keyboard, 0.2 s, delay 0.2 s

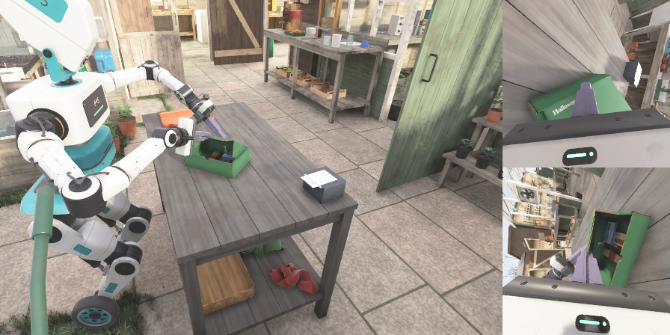R -176 512 1038, 39 38 84, -16 93 -34, 2. L -130 596 1198, 64 70 -30, 64 -71 -29, 0. Base. Camera 689, 0 54 84, 100 -1 0

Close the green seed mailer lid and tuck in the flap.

R> f3 w1 i8 l4 x2
